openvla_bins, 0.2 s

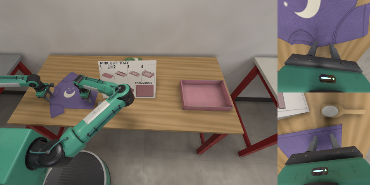R -376 47 1133, 5 58 81, -5 81 -58, 44. L -702 41 1151, 4 58 82, -5 82 -58, 44. Base. Camera 1777, -4 -58 -81

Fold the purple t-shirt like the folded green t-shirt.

128 135 136 128 128 128 102 129 135 136 128 128 128 101 128 128 128
